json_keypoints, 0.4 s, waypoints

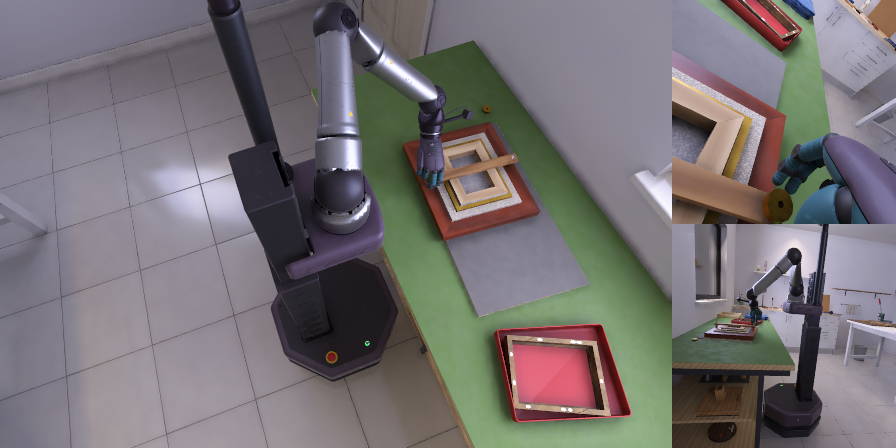R 384 99 917, 0 0 -100, -30 -96 0, 36, tips 15 21 124, 24 72 125, 6 72 125, -10 41 63, -22 40 56. Base. Camera -83 -459 1989, 12 43 -90, 94 -35 -4
{"arm": {"points": [384.3, 98.9, 1036.8, 392.3, 125.7, 916.9, 375.8, 72.6, 916.8], "thumb": [14.6, 21.4, 124.2], "index": [24.3, 72.0, 125.5], "middle": [6.2, 72.0, 125.2], "ring": [-9.8, 40.6, 63.3], "little": [-21.9, 39.9, 56.1]}, "base": [0.0, 0.0, 0.000]}

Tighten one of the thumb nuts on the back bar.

{"arm": {"points": [384.1, 100.1, 1037.4, 366.4, 120.7, 917.2, 402.2, 78.0, 917.6], "thumb": [14.7, 21.6, 124.2], "index": [24.4, 72.6, 125.5], "middle": [6.1, 71.8, 125.2], "ring": [-9.8, 40.6, 66.5], "little": [-21.7, 39.6, 59.5]}, "base": [0.0, -0.1, 0.000]}
